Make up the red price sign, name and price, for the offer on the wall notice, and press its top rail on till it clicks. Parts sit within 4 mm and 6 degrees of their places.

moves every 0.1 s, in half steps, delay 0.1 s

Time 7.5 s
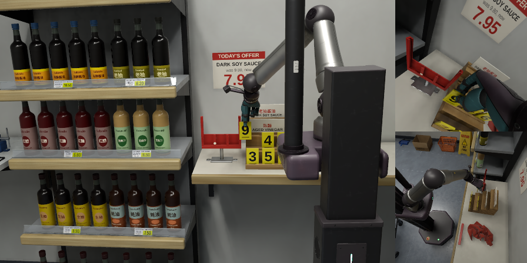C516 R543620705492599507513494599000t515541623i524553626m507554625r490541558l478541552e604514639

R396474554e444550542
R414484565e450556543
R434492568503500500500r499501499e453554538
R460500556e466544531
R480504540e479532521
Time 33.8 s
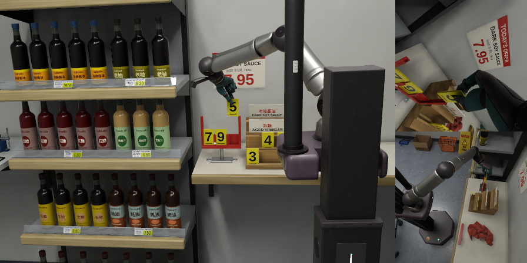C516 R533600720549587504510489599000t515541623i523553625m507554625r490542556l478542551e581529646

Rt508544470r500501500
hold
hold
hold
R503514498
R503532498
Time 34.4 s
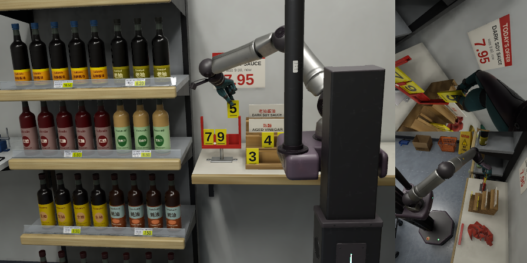C516 R534602720549587504510490599000t515541623i523553625m507554625r490543556l478542551e581529647

R503556498e495528516
R503568498
R503572498
R503568498
R502552496
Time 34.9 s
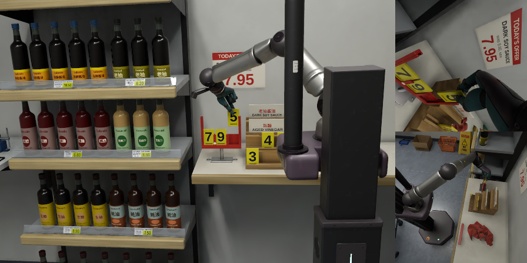C516 R534614720549587504510490599000t515541623i523553625m507554625r490543556l478542551e579535650

R503536498
R503524498
R502518499
R500510497
hold
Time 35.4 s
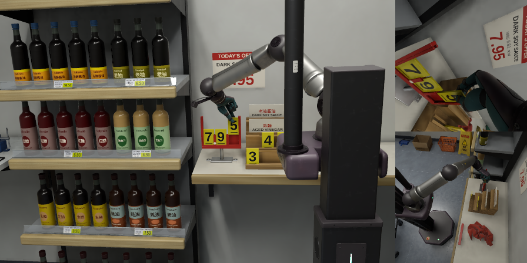C516 R534622720549587504510490599000t515541623i523553625m507554625r490543556l478542551e578538651

hold
hold
R503512498
R503528498
R503546498e492532513
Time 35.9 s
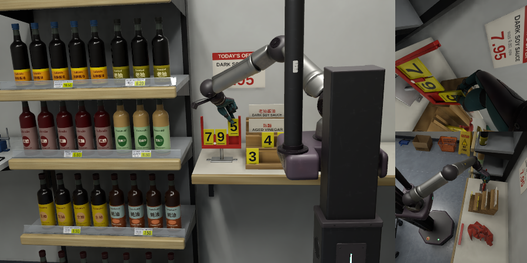C516 R534624720549587504510490599000t515541623i523553625m507554625r490543556l478542551e577539651

R503556498e491538514
R503550498e490534513
R502540496e492526509
R500522497
hold
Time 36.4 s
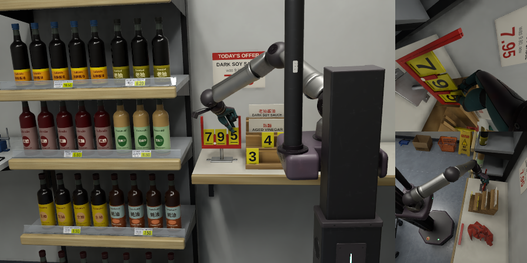C516 R534634720549587504510489599000t515541623i523553625m507554625r490543556l478542551e576545654

hold
hold
Rt504525489i497486494m498487493
R502500496t500501500i500500501m500499500
R503498498t500498500i500502500m501502500
R503494498t500497500i500504500m502504500
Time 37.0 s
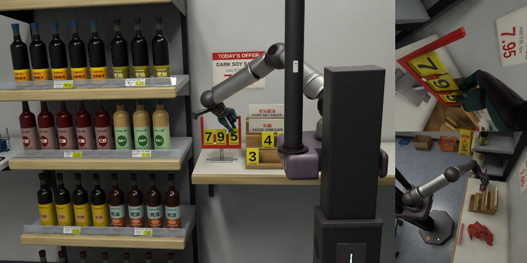C516 R534634720549587505510489599001t514539624i524554626m505555626r490543556l478542551e576545654

R503478498t500493500i501511500m501508500r500499502l500499501
R502454496t501492500i500510499m500508500r500500504l501498505
R503424498501500502500t501494500i500506499m500505500r500497505l500498503
R506402498501500504500i500501500r500498507l501498505
R515392503501500512500l500500503e545440483
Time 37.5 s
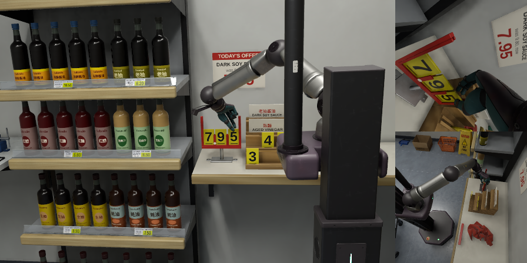C516 R534626720549587505510489599019t515530624i524564625m506564625r490541560l478540555e578539651

R531392511499500518500r500500504
R560404522499500526500i500499500r500500502l500500502
R584416534499500531500
R604436541499498536500r500500501
R618450549500498540500l501500501e630458479
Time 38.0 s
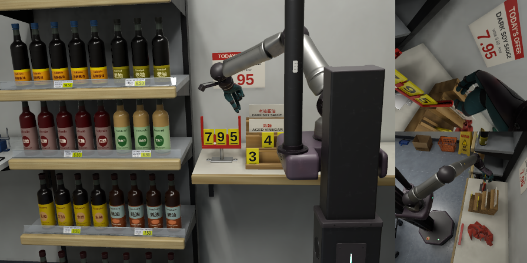C516 R541607724536593504511491599018t515530624i524563626m506564625r490540565l478540558e592527648

R624466551500498540500e631472481
R626478553501500537500e625488483
R619488550500500533500
R607498544501500527500l500499500
R581508534500500520500
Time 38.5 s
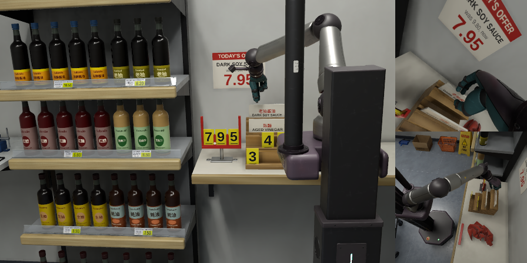C516 R566600735510599504512495599018t515530624i524563626m506564625r490540566l479540559e618521644

R556512520501500512500
R530510510
hold
hold
hold
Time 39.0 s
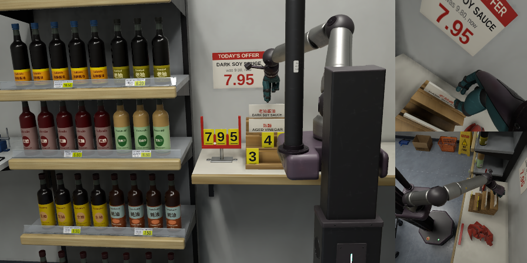C516 R577602740501600504513496599018t515530624i524563626m506564625r490540566l479539559e627522643

hold
hold
R500500497
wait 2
R499512498
R496526498
R496536498
R499538498
